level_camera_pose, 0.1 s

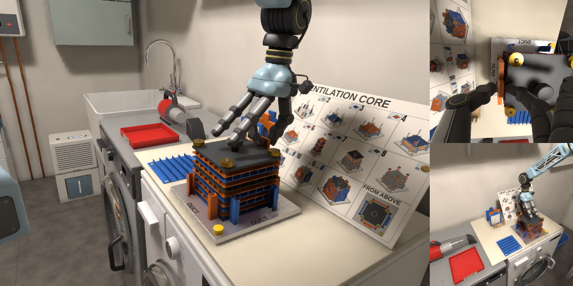R 132 230 651, -7 100 -4, -86 -8 -50, 17, tips 0 -21 176, 30 122 159, 0 19 178, -30 125 157. Base. Camera 402, 1 36 93, 100 -3 0
R533558413493600496414492450017t500500500i500500500m500500500r500500500 B500500500

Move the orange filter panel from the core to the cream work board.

R533558413493600496414493450015t500502500i500503498m500499500r500499501
